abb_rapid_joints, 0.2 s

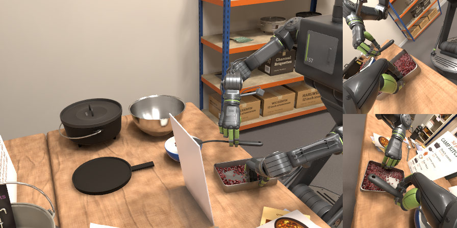R joints 57 10 -60 81 52 -67 3, 525 75 864, -2 2 -100, 58 82 0, 14, tips 16 32 124, 24 61 125, 6 60 125, -10 43 56, -22 42 51. L joints 56 35 -56 46 110 -88 -103, 517 239 790, -3 -20 -98, 23 95 -20, 0, tips 15 -39 124, 20 -52 125, 3 -52 125, -13 -52 121, -28 -49 109. Torso joints 405. Camera 1132 1054 1558, -31 -84 -45, -93 37 -5
T_ROB_R: MoveAbsJ [56.8,9.8,-59.8,81.0,52.2,-67.2,3.2], vmax, fine, tool0;
T_ROB_R: g_MoveTo 13.7;
T_ROB_R: Set_thumb [15.6,31.7,124.1];
T_ROB_R: Set_index [23.6,60.8,125.2];
T_ROB_R: Set_middle [6.3,59.9,125.0];
T_ROB_R: Set_ring [-9.8,42.9,56.1];
T_ROB_R: Set_little [-21.8,41.5,50.7];
T_ROB_L: MoveAbsJ [56.3,34.5,-56.2,46.2,109.7,-88.3,-103.1], vmax, fine, tool0;
T_ROB_L: g_MoveTo 0.0;
T_ROB_L: Set_thumb [15.0,-39.4,123.8];
T_ROB_L: Set_index [20.0,-52.1,125.1];
T_ROB_L: Set_middle [3.3,-51.7,125.3];
T_ROB_L: Set_ring [-12.5,-52.4,121.1];
T_ROB_L: Set_little [-28.3,-48.5,109.4];
Set_torso [404.8];

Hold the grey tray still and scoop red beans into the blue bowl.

T_ROB_R: MoveAbsJ [57.5,9.9,-58.0,78.4,55.0,-67.3,2.1], vmax, fine, tool0;
T_ROB_R: g_MoveTo 0.0;
T_ROB_R: Set_thumb [18.6,55.6,115.1];
T_ROB_R: Set_index [21.5,47.9,120.2];
T_ROB_R: Set_middle [5.5,48.1,119.2];
T_ROB_R: Set_ring [-9.9,43.2,56.1];
T_ROB_R: Set_little [-21.1,40.7,51.1];
T_ROB_L: MoveAbsJ [56.3,34.6,-56.2,46.2,109.8,-88.4,-102.9], vmax, fine, tool0;
T_ROB_L: Set_thumb [17.2,-61.5,114.5];
T_ROB_L: Set_index [19.8,-38.9,119.5];
T_ROB_L: Set_middle [4.3,-46.8,123.3];
T_ROB_L: Set_ring [-11.8,-50.8,120.2];
T_ROB_L: Set_little [-28.0,-47.0,109.0];
